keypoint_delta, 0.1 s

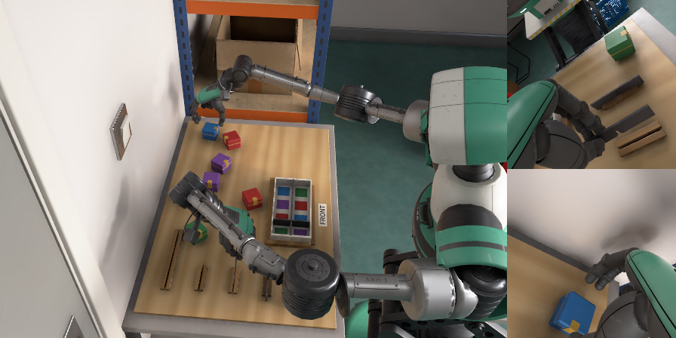R -129 941 1185, 1 100 0, -97 1 26, 60, tips 15 10 124, 24 84 125, 6 84 125, -10 40 66, -22 39 59. L -30 936 684, -1 100 0, -100 -1 2, 0, tips 15 -38 124, 23 -52 126, 6 -52 125, -9 -40 59, -21 -40 53. Base. Camera 1016, 1 70 72, 100 -1 0

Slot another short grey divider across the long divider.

R500500500495501500504501498t500500500i500500500m500500500r500500500l500500500 L522493535503501495502500507t501489496i499505498m500505498r499499498l500500499 B500500500
